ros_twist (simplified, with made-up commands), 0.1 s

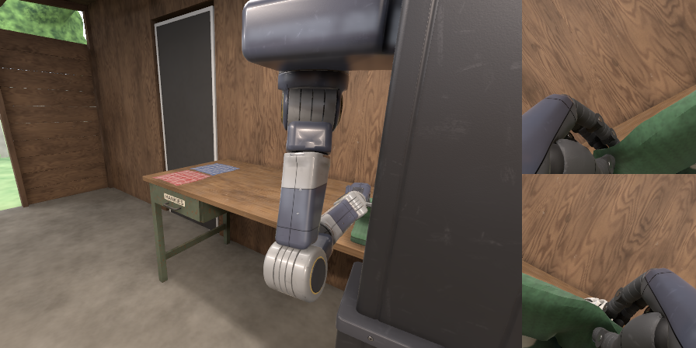R 503 -86 922, 69 19 -70, 72 -6 70, 2, tips 20 43 123, 21 61 127, 4 59 126, -13 53 122, -28 54 110. L 499 124 922, 70 -5 -71, -71 -8 -70, 0, tips 9 -47 121, 22 -60 126, 4 -66 127, -13 -53 122, -28 -55 109. Base. Camera -391 52 1243, 84 47 -26, 49 -87 2

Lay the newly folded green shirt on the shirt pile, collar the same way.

right_twist: {linear: {x: -0.006, y: 0.000, z: -0.003}, angular: {x: 0.00, y: 0.00, z: 0.00}}
right_gripper: {position: 0.000}
right_thumb: {thumb_x: 0.000, thumb_y: 0.000, thumb_z: 0.000}
right_index: {index_x: 0.000, index_y: 0.000, index_z: 0.000}
right_middle: {middle_x: 0.000, middle_y: 0.000, middle_z: 0.000}
right_ring: {ring_x: 0.000, ring_y: 0.000, ring_z: 0.000}
right_little: {little_x: 0.000, little_y: 0.000, little_z: 0.000}
left_twist: {linear: {x: -0.009, y: 0.003, z: -0.002}, angular: {x: 0.02, y: -0.03, z: 0.00}}
left_gripper: {position: 0.000}
left_thumb: {thumb_x: 0.000, thumb_y: 0.000, thumb_z: 0.000}
left_index: {index_x: 0.000, index_y: 0.000, index_z: 0.000}
left_middle: {middle_x: 0.000, middle_y: 0.000, middle_z: 0.000}
left_ring: {ring_x: 0.000, ring_y: 0.000, ring_z: 0.000}
left_little: {little_x: 0.000, little_y: 0.000, little_z: 0.000}
cmd_vel: {linear: {x: 0.000, y: 0.000}, angular: {z: 0.00}}
